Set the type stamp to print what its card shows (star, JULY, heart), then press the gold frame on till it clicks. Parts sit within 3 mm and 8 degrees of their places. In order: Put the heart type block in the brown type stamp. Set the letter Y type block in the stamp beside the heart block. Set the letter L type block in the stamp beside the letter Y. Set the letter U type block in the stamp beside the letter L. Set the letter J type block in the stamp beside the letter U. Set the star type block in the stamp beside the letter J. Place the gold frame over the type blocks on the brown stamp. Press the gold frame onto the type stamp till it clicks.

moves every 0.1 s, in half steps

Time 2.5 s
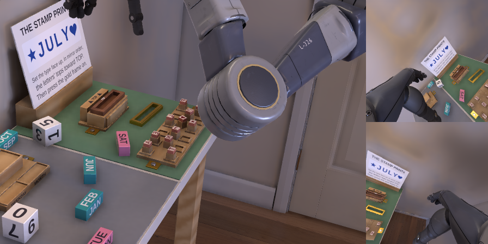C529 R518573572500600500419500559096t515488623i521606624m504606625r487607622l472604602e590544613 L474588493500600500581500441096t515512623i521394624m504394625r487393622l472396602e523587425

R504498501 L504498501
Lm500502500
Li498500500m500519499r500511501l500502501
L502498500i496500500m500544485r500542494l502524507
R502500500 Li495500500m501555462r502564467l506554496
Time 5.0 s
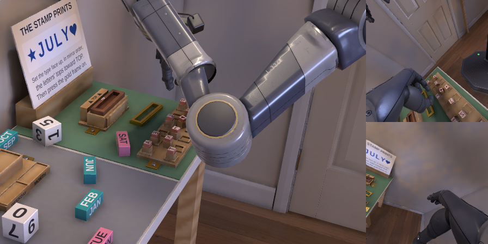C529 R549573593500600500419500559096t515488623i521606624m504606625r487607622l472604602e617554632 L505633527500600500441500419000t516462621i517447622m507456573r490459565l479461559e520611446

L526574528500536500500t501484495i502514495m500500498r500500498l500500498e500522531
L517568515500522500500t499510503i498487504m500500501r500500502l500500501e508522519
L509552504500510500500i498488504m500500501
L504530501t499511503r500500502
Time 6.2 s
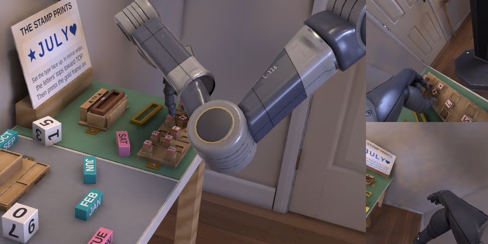C529 R549573593500600500419500559096t515488623i521606624m504606625r487607622l472604602e617554632 L508647530501600500430500428011t515471624i515436626m506456574r490460566l478461559e522616450

hold
hold
L502500498
L511500494500502502500
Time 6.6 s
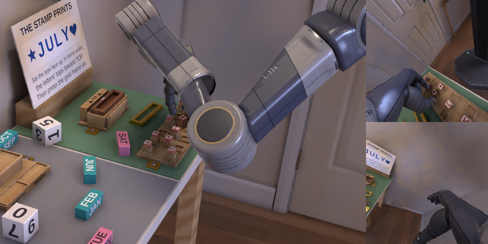C529 R549573593500600500419500559096t515488623i521606624m504606625r487607622l472604602e617554632 L508647530500600500430500429011t515471624i515436626m506456574r490460566l478461559e522616450

L518502488500504502500
L515506491
L506512497500502500500
L502516500
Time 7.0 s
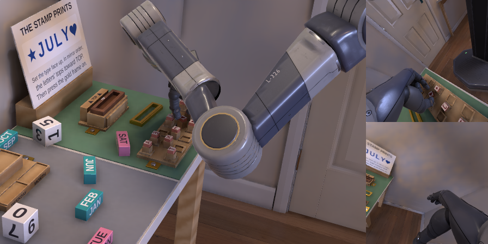C529 R549573593500600500419500559096t515488623i521606624m504606625r487607622l472604602e617554632 L510649529500600500428500430011t515471624i515436626m506456574r490460566l478461559e524618449

L502514500
L502510500
hold
L502502498
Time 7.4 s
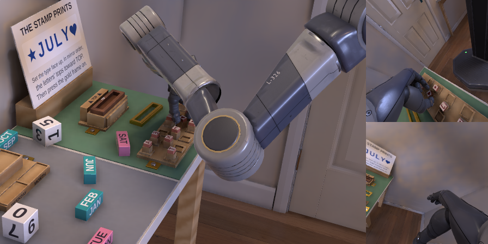C529 R549573593500600500419500559096t515488623i521606624m504606625r487607622l472604602e617554632 L510651529500600500428500430011t515471624i515436626m506456574r490460566l478461559e525619449

hold
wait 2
Lt500495500i500506500
hold
L502498500i501506500
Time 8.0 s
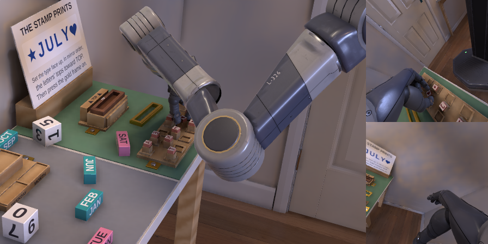C529 R549573593500600500419500559096t515488623i521606624m504606625r487607622l472604602e617554632 L510651528500600500428500430005t515468624i515440626m506456574r490460566l478461559e525619449

Lt500496500i501506500
Lt500496500i501506500
Lt500498499i500504498
Lt501494498i501507497m500500498r500500498l501500499
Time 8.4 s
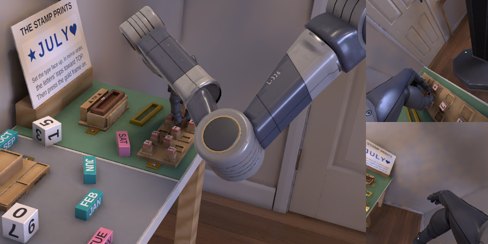C529 R549573593500600500419500559096t515488623i521606624m504606625r487607622l472604602e617554632 L510651528500600500428500430003t515467625i516443627m506456574r490460566l478461559e525619449

Lt501489496i502511495m500500497r500500497l501500497
L502488500m500500497
L502470500t501488496i502511496m500500497r500500497
L498452500500494500500m500500497r500500497l501500498
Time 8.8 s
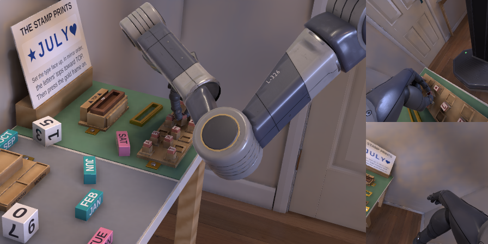C529 R549573593500600500419500559096t515488623i521606624m504606625r487607622l472604602e617554632 L510648528500600500428500430001t515466624i516444625m506456571r490460563l479461557e524618449

L490438500500484500500m500500497l501500498e481474496
L478444500500468500500t502489497m500500497r500500497l500500498e488478488
L464468501500446500500m500500497l500500498e505496483
L454488503500432500500e517510483
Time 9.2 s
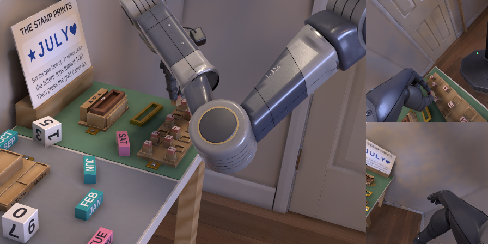C529 R549573593500600500419500559096t515488623i521606624m504606625r487607622l472604602e617554632 L505637529500600500448500414002t515466624i516444625m506456567r490460560l479460554e523615447

L449494501502430500500m500500497r500499497l500499498e520514486
L449494501502428500500e518512488
L449496501500428500500
L451496501498428502500m500499498r500499499l500499499
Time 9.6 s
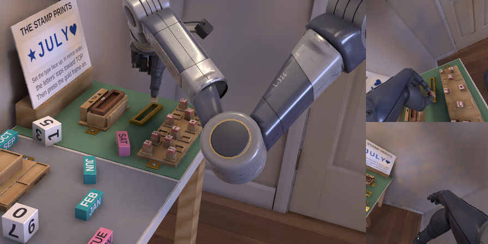C529 R549573593500600500419500559096t515488623i521606624m504606625r487607622l472604602e617554632 L494637529501600500494500400002t515466624i516444625m506456565r490459557l479460552e527617444

R502500500 L451494501500428502500
L450494503500428500500
L450496503500428500500r499499499l500499499
L452496503500428502500e485496519
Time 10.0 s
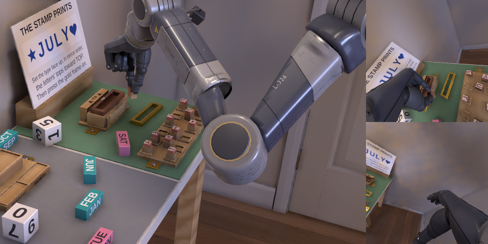C529 R549573593500600500419500559096t515488623i521606624m504606625r487607622l472604602e617554632 L481636530501600500553500415002t515466624i516444625m506455563r490458557l478458551e527619446

L451494501500428502500
L451500501500430500500
L455510500500434500500
L465520498500450500500
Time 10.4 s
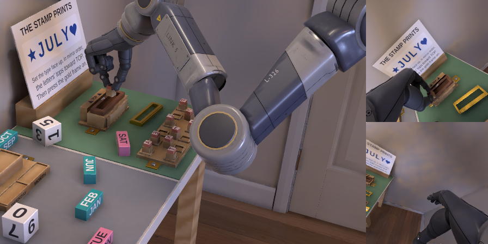C529 R549573593500600500419500559096t515488623i521606624m504606625r487607622l472604602e617554632 L470636530501600500589500454002t515466624i516444625m506455563r490458556l478458551e523619453

L483528495500474502500
L497526493
hold
hold
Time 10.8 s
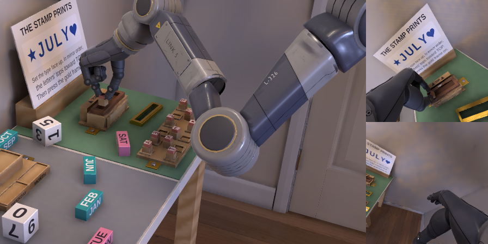C529 R549573593500600500419500559096t515488623i521606624m504606625r487607622l472604602e617554632 L468641529500600501594500465002t515466624i516444625m506455563r490458556l478458551e524621454

hold
hold
hold
L495500497497492493500e481482508
L489504496493484485500
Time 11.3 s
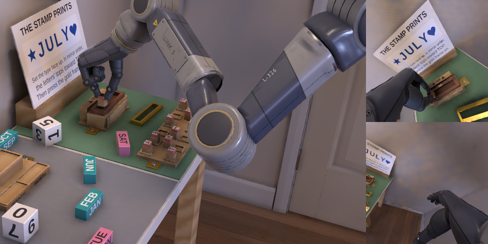C529 R549573593500600500419500559096t515488623i521606624m504606625r487607622l472604602e617554632 L467641529504600499595496468002t515466624i516444625m506455563r490458556l478458551e523619455

L492506500493488485500
L496506501495496487500
L496502501
L496502501
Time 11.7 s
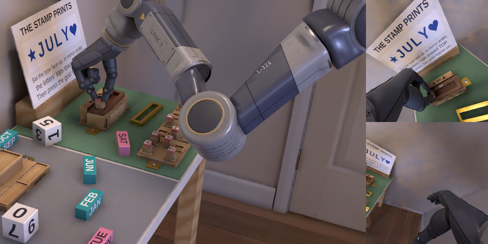C529 R549573593500600500419500559096t515488623i521606624m504606625r487607622l472604602e617554632 L465643529512599496595488472002t515466624i516444625m506455563r490458556l478458551e519616458

L500502500501500504500
L502502500501500508500
L506506497505500513500
L511510492508500519500
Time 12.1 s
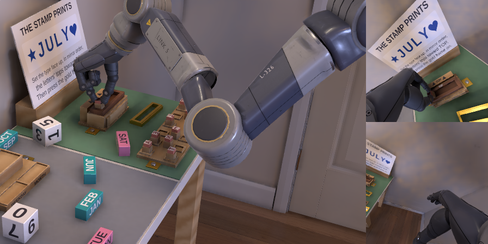C529 R549573593500600500419500559096t515488623i521606624m504606625r487607622l472604602e617554632 L466644529504600498596496472002t515466624i516444625m506455563r490458556l478458551e521619457

hold
Lt502488497i501510497r500499500
L502500500500500502500
hold
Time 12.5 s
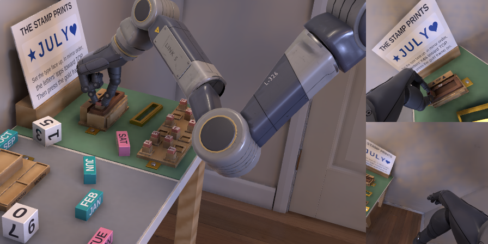C529 R549573593500600500419500559096t515488623i521606624m504606625r487607622l472604602e617554632 L466645528500600500596500472002t515466624i516444626m506455563r490457556l478458551e525622455

hold
Lt502491497i501508497
Lt501497499i501503499
Lt500501500i500499500
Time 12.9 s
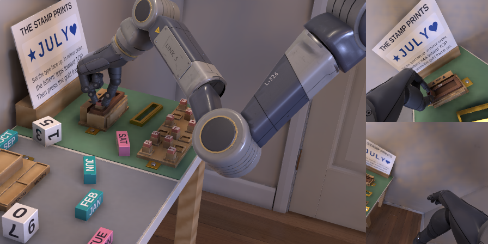C529 R549573593500600500419500559096t515488623i521606624m504606625r487607622l472604602e617554632 L466645528500600500596500472003t516467624i516443626m506455563r490457556l478458551e525622455

Lt500502500i500498500
Lt500503500i499497500
Lt500504500i499496500
Lt500505500i499493500m500502503r500502503l500502503
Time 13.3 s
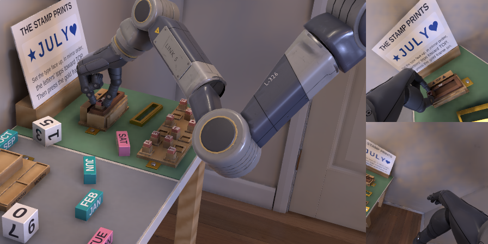C529 R549573593500600500419500559096t515488623i521606624m504606625r487607622l472604602e617554632 L466645528500600500596500472008t515470624i515439626m506455563r490457556l478458551e525622455

Lt500502500m500501503r500503504l501503505
Li500497500m500501507r500502506l500501503
Lm500500504l501502503
L502494500l501501504
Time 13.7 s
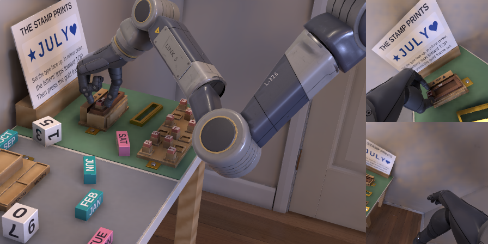C529 R549573593500600500419500559096t515488623i521606624m504606625r487607622l472604602e617554632 L466645528500600500596500472011t515472624i515435626m506456569r490460562l478461556e525622455

L504478501500498500500m500500502r500500502
L513462504500492500500m500500502r500500502l500499503
L545466512500472500500m500500502r500500502l500500501
L579478520500450500500m500500502r500500502l500500501e485502548
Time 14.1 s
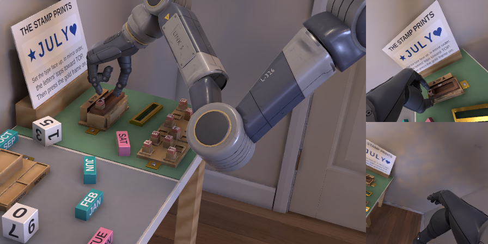C529 R549573593500600500419500559096t515488623i521606624m504606625r487607622l472604602e617554632 L473639530500600501599500487011t516472624i515435626m506457571r490460565l478461559e523621457

L597492526498438500500m500500502
L597498530500436500500m500500502e484500576
L575498531502454500500m500500502e444438539
L547500511498470498500e414380500
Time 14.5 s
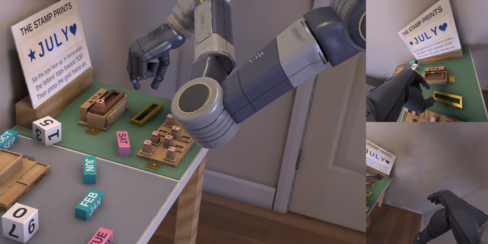C529 R549573593500600500419500559096t515488623i521606624m504606625r487607622l472604602e617554632 L490638536499600501597500525011t516472624i515435626m507457573r490460566l478461559e516617469

L531504494496474499500e435396502
L528504499500478498500e461426518
L531502504500480498500e468430524
L532500506500480498500e473430532
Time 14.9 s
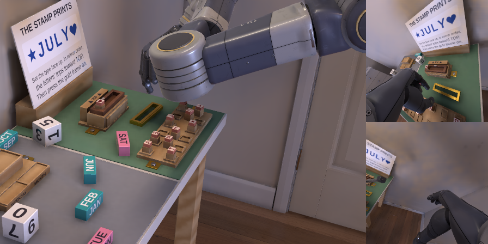C529 R549573593500600500419500559096t515488623i521606624m504606625r487607622l472604602e617554632 L496639536500600500592500539011t516472624i515435626m507457574r490460566l478461559e505597471

L534500508500478498500e479436539
L556502514500464498500e480416567
L583504521500446498500e491406603
L594506523500436500500e507430613
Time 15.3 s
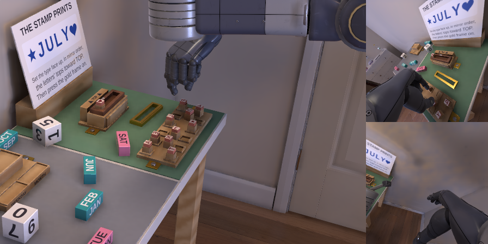C529 R549573593500600500419500559096t515488623i521606624m504606625r487607622l472604602e617554632 L508640539501600500577500563011t516472624i515435626m507457574r490460566l478461559e502579486

L592510523498438500500e517464599
L566520516500456498500e517488566
L532532506500480498500e509522525
L510526498500494498500e505538505
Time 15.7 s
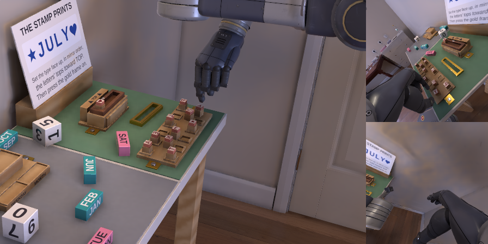C529 R549573593500600500419500559096t515488623i521606624m504606625r487607622l472604602e617554632 L522645543500600499553501585011t516472624i515435626m507457574r490460566l478461559e505577501

hold
hold
L502500500
hold
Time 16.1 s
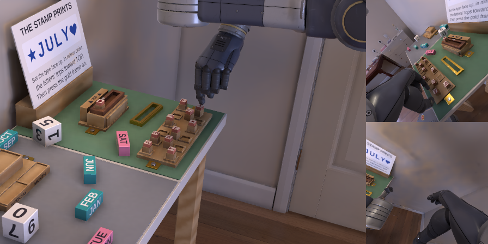C529 R549573593500600500419500559096t515488623i521606624m504606625r487607622l472604602e617554632 L522646543501600499552500585011t516472624i515435626m507457574r490460566l478461559e505579500

hold
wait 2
L490506502502500502500e498484500
L480512504502502502500e498476502
L486512501e498476502
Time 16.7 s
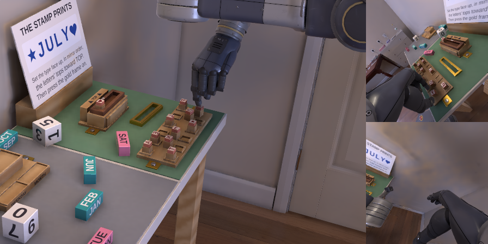C529 R549573593500600500419500559096t515488623i521606624m504606625r487607622l472604602e617554632 L520647543500600500553500585011t516472624i515435626m507457574r490460566l478461559e505577500

L498514498e501482508
L502514500e501490506
L502512500e501494504
L502510498e501492504
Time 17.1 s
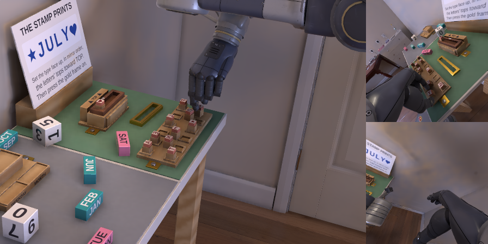C529 R549573593500600500419500559096t515488623i521606624m504606625r487607622l472604602e617554632 L520650543500600500553500585011t516472624i515435626m507457574r490460566l478461559e505574502

L500506498e501484506
hold
hold
hold
Lt499496500i500505500
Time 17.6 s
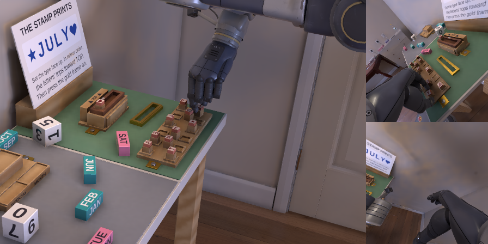C529 R549573593500600500419500559096t515488623i521606624m504606625r487607622l472604602e617554632 L519651543500600500553500585011t516472624i515435626m507457574r490460566l478461559e505572503

Lt499495500i500506500
Li501506500
Lt500495500i501507500
Lt501496500i501506500
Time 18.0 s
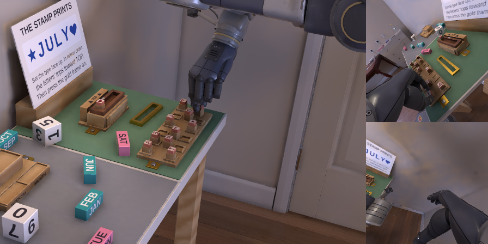C529 R549573593500600500419500559096t515488623i521606624m504606625r487607622l472604602e617554632 L519651543500600500553500585004t515467624i516441626m507457574r490460566l478461559e505572503

Lt500499500i500503499
Lt501495498i501506497m500500499l501500499
Lt501490497i502510496m500500497r500500497l501500497
L502496500t501487496i502511496
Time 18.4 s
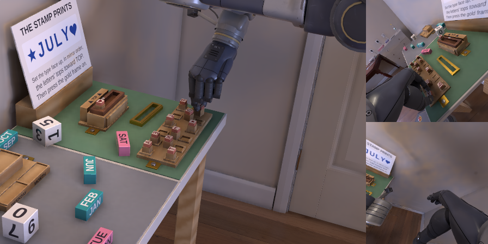C529 R549573593500600500419500559096t515488623i521606624m504606625r487607622l472604602e617554632 L519651543500600500553500585002t515467624i516443625m507457573r490460565l479461558e505572503

Re498502500 L502480500t501488496m500500497r500500497e500476502
L500462498502502500500i501512496m500500497r500500497l501499497e502452502
L491444496502508500500m500500497e503434493
L480438492500516500500m500500497r500500497e503434483
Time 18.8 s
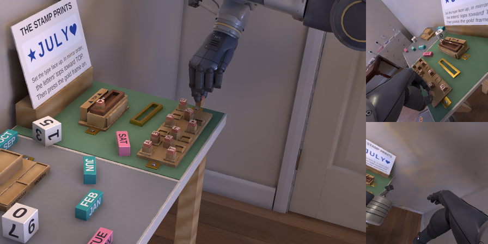C529 R549573593500600500419500559096t515488623i521606624m504606625r487607622l472604602e617554632 L519644543500600501555499583001t515466624i516443626m507457569r490460561l479460555e506563502

L451454489500538500500m500500497r500499497l500500498
L424478484500560500500
L413490480500570500500m500500497r500499497l500500498e492464424
L413494480500572502500e496464417
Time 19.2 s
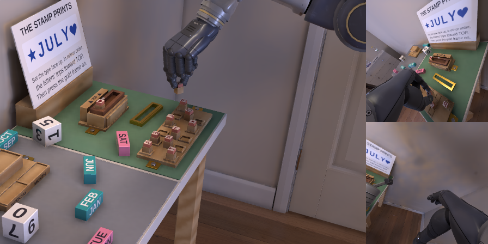C529 R549573593500600500419500559096t515488623i521606624m504606625r487607622l472604602e617554632 L504637540501600500583499555001t515466624i516444626m507456566r490459558l479460553e504552489

L413494480500572502500
L413494480500572500500m500499498r500499499l500499499e498506391
L413494482500570500500e499538376
L413496482502570502500e509542384
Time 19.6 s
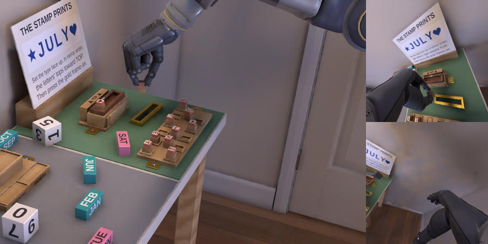C529 R549573593500600500419500559096t515488623i521606624m504606625r487607622l472604602e617554632 L487636537501600499599499511001t515466624i516444626m507456564r490459557l479460551e504552466

L417504481502566502500r499499499l500499500
L429512481502556502500
L457524486502534502500
L482530493502512502500
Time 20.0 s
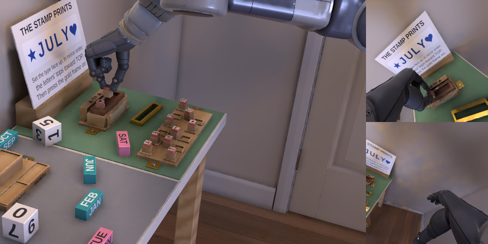C529 R549573593500600500419500559096t515488623i521606624m504606625r487607622l472604602e617554632 L469639533501600500594499465002t515466624i516444626m507455563r490458556l478458551e507557451

L497520496
L502506500
hold
hold
hold
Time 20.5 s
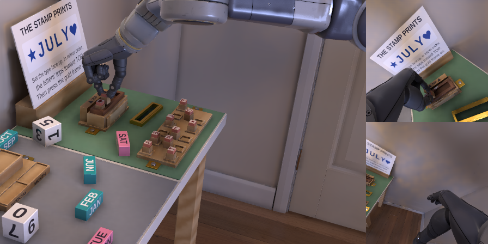C529 R549573593500600500419500559096t515488623i521606624m504606625r487607622l472604602e617554632 L469642532500600500593500464002t515466624i516444626m507455563r490458556l478458551e507560450

L498498500497492494500e495492517
L494500499495484487500
L492502501493488487500
L494506501496496489500
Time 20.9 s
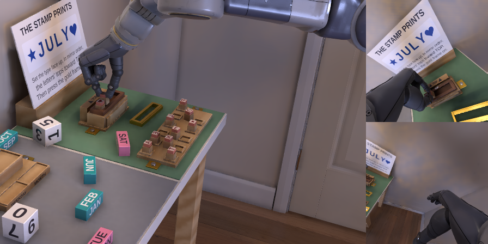C529 R549573593500600500419500559096t515488623i521606624m504606625r487607622l472604602e617554632 L468642532508600497595492471002t515466624i516444626m507455563r490458556l478458551e505559454

L496504501
L498502500500500498500
L500502500500500502500
L502502500501500508500
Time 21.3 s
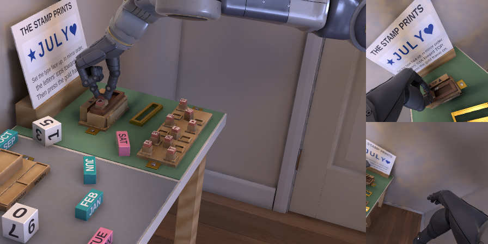C529 R549573593500600500419500559096t515488623i521606624m504606625r487607622l472604602e617554632 L467643533510599497595489472002t514466624i516444626m507455563r490458556l478458551e505560455

L506506497505500515500
L509510494508500519500
L509506494e501504496
L504500497503500504500
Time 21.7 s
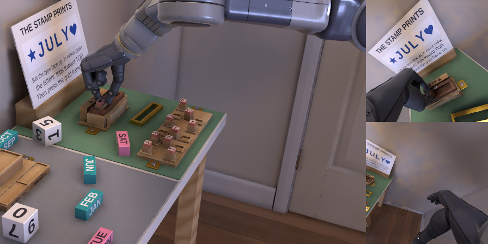C529 R549573593500600500419500559096t515488623i521606624m504606625r487607622l472604602e617554632 L468645532500600501596500471002t514466624i516444626m507455563r490458556l478458551e506561453

L502500500500500502500
hold
hold
hold
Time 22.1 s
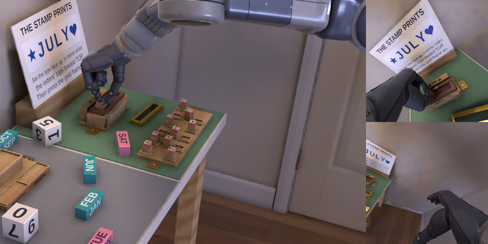C529 R549573593500600500419500559096t515488623i521606624m504606625r487607622l472604602e617554632 L468645532499600501596501471002t514466624i516444626m507455563r490458556l478458551e506561453

hold
Lt501494498i501506498
Lt499500500i500501500
Lt500501500i500498500
Lt500502500i500497500
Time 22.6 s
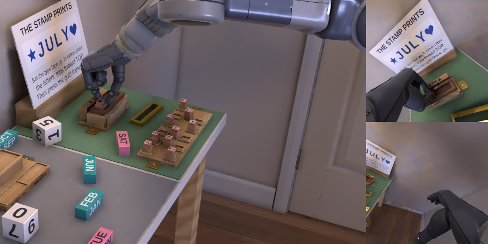C529 R549573593500600500419500559096t515488623i521606624m504606625r487607622l472604602e617554632 L468645532499600501596501471004t514468624i516443626m507455563r490458556l478458551e506561453

Lt500503500i499496500
Lt501505500i499493500m500500502r500501502l500501501
L502498500t501504500m500503504r501503503l500501504
Lt501501500m500501507r500502506l500501503
